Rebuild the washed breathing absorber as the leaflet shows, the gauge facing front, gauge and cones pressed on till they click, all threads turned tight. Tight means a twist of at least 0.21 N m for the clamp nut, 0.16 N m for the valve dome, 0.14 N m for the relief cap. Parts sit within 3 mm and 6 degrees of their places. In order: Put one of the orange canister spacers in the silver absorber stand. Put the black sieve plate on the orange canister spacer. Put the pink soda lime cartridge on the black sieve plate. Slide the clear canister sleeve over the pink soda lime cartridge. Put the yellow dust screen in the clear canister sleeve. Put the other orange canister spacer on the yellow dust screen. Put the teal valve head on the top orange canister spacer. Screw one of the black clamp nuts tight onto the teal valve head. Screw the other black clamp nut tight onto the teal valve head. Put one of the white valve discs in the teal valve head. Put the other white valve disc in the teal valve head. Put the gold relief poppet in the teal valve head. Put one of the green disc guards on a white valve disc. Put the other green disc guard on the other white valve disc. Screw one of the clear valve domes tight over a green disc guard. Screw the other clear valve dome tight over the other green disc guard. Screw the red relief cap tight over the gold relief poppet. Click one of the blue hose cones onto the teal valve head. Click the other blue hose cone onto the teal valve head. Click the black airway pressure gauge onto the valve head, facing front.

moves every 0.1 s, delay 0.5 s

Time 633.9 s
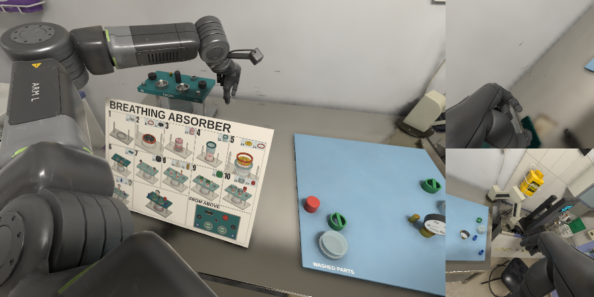C545 R633519233500600500567500574096t515488623i521606624m504606625r487607622l472604602e618534169 L510592393499600501460500408022t515479624i515427626m506457573r490460565l479461559e425541341 E541545

L544509470500509500500
L543508470500509499500
L543508470500509499500e538496503
L543508471500508499500
L542508471500508500500
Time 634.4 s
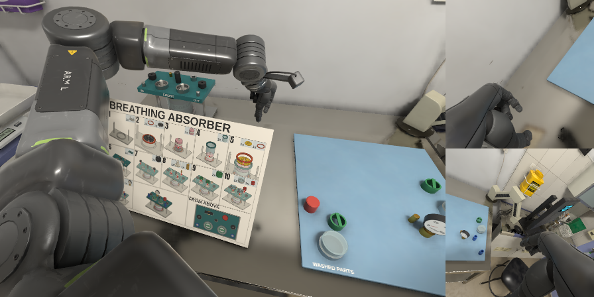C545 R633519233500600500567500574096t515488623i521606624m504606625r487607622l472604602e618534169 L533597377499600501445500416022t515479624i515427626m506457574r490460566l478461559e440537346 E541545

L543508470500509500500
L543508470500509499500e542503496
L542509470500509499500e542502493
L542509470500509499500e542504491
L541508471499509499500e542507489
